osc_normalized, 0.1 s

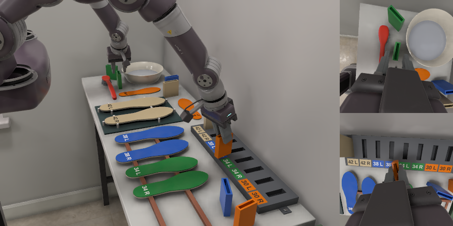R 596 -266 101, 33 9 -94, 24 -97 0, 15. L 429 411 95, 4 50 -86, 100 -7 1, 38. Base. Camera 175 -990 598, 30 84 -46, 94 -33 0

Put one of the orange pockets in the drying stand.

[0.059, -0.138, -0.003, -0.004, 0.001, -0.061, 0.76, 0.000, 0.000, 0.000, 0.000, 0.000, 0.000, 0.19, 0.000, 0.000, 0.000]
